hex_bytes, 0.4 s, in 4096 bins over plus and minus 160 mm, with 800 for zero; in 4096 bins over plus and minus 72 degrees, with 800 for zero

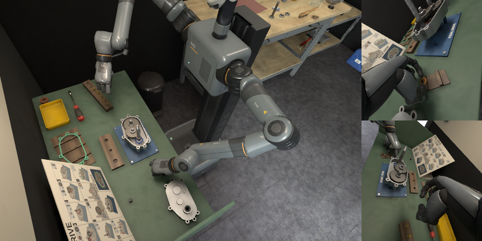R -258 792 703, -1 100 0, -7 0 -100, 7, tips 17 30 108, 25 63 109, 6 44 75, -13 40 66. L 6 971 383, 0 100 0, 99 0 -15, 10, tips 18 -28 107, 26 -65 109, 6 -44 75, -13 -41 67. Base. Camera 1807, 8 82 57, 99 -10 0

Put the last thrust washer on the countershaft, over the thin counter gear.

800800800800800800EE68008008008008008008008008008008008007FF80181C800800800E4D800800800800800800800800800800800800800800800
